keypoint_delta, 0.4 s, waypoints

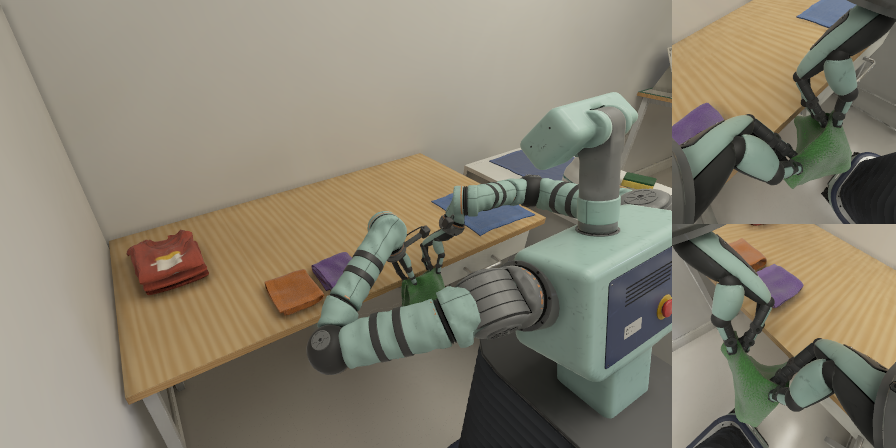R 229 679 801, 0 84 -55, -64 42 65, 3, tips 10 25 104, 18 39 104, 7 43 105. L 166 680 765, 47 84 -29, 22 -42 -88, 3, tips 15 -26 105, 19 -41 105, 3 -42 103. Base. Camera 1523, -2 55 84, 100 4 0

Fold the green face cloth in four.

R485510527498502502504498496t507536482i496477486m497491495 L485509526500502504502498496t503463481i495525485m500506496 B500500500
